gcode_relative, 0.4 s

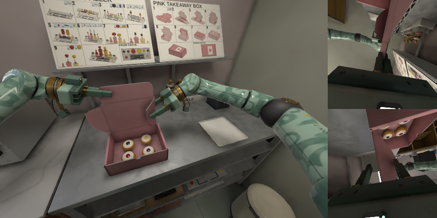R 582 -97 161, 4 87 -49, -100 5 0, 60. L 592 51 265, -2 -97 -25, 100 -2 0, 2. Base. Head -18 35. Camera 196 -27 443, 78 -25 -57, -31 -95 0

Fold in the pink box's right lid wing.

T1 G91 G1 X0.2 Y3.8 Z-0.1 A-0.3 B-0.3 C0.6 S0.5
T2 G91 G1 X0.0 Y0.0 Z0.0 A0.0 B0.0 C0.0 S0.4
